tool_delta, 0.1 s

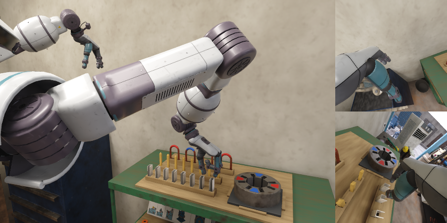R 171 462 903, 1 100 -1, 83 -1 -56, 17, tips 21 32 153, 23 83 155, 8 55 93. L -414 -10 1265, 0 100 0, -30 0 -95, 119, tips 21 14 152, 30 -130 154, 6 -130 154. Base. Camera 582, -1 20 98, 100 3 0

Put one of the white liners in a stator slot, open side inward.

R503505514501501500494t500505500i501495500m500500500 L500500500 B500500500
